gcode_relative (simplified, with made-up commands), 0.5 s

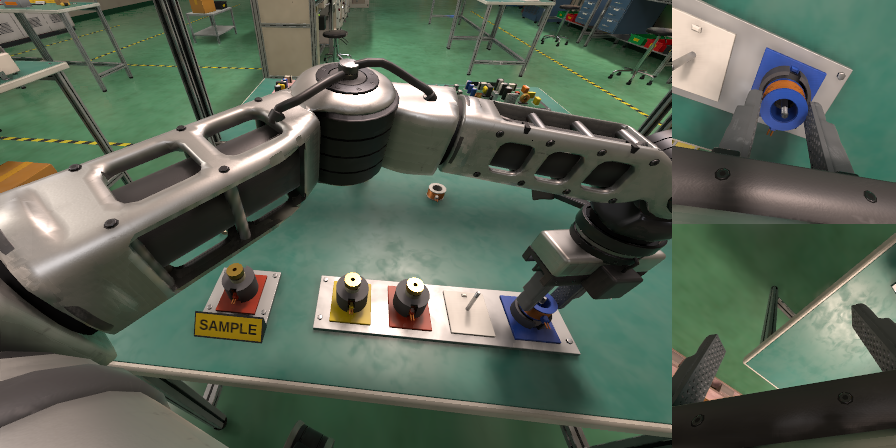R 250 -420 281, 0 1 -100, 20 98 1, 110. L 414 -152 58, 0 0 -100, 47 -88 0, 37. Base. Head 24 45. Camera 115 33 402, 65 29 -70, 41 -91 0

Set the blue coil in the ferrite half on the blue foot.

T2 G91 G1 X-0.1 Y0.0 Z-12.6 A0.0 B0.0 C0.0 S34.4
